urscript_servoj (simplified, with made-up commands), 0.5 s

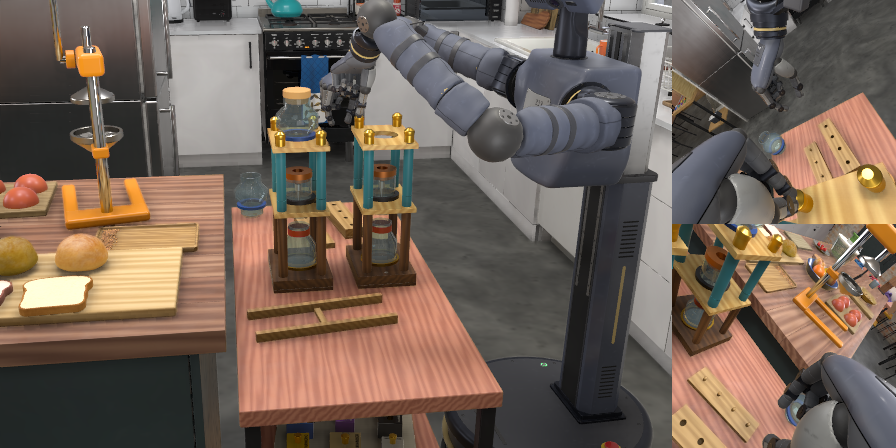R joints 111 48 -93 110 -98 71 -134, 535 -141 265, 1 0 -100, 94 34 0, 16, tips 15 25 124, 16 69 125, 6 43 74, -10 40 66, -22 39 60. L joints 92 30 -56 83 103 -90 -22, 537 79 338, 2 -1 -100, -19 98 -2, 0, tips 13 -40 125, 17 -50 125, 6 -44 72, -10 -40 64, -22 -40 58. Torso joints 589. Base. Camera 865 1621 699, -17 -92 -36, -98 18 0
right: servoj([1.9366, 0.8319, -1.6155, 1.9243, -1.7154, 1.2315, -2.3364])
right: rq_move(212)
right: set_thumb([0.015, 0.025, 0.124])
right: set_index([0.016, 0.069, 0.125])
right: set_middle([0.006, 0.043, 0.074])
right: set_ring([-0.010, 0.040, 0.066])
right: set_little([-0.022, 0.039, 0.060])
left: servoj([1.6118, 0.5306, -0.9823, 1.4492, 1.7996, -1.5661, -0.3841])
left: rq_move(255)
left: set_thumb([0.013, -0.040, 0.125])
left: set_index([0.017, -0.050, 0.125])
left: set_middle([0.006, -0.044, 0.072])
left: set_ring([-0.010, -0.040, 0.064])
left: set_little([-0.022, -0.040, 0.058])
set_torso([0.589])
set_base([0.000, 0.000, 0.0000])

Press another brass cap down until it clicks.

right: servoj([1.9374, 0.8279, -1.6143, 1.9147, -1.7104, 1.2330, -2.3426])
right: set_index([0.016, 0.068, 0.125])
right: set_ring([-0.010, 0.041, 0.065])
right: set_little([-0.021, 0.039, 0.060])
left: servoj([1.6131, 0.5194, -0.9894, 1.4358, 1.7997, -1.5854, -0.3809])
left: set_thumb([0.015, -0.051, 0.122])
left: set_index([0.018, -0.041, 0.122])
left: set_middle([0.006, -0.044, 0.070])
left: set_ring([-0.010, -0.041, 0.063])
left: set_little([-0.021, -0.040, 0.056])
set_torso([0.587])
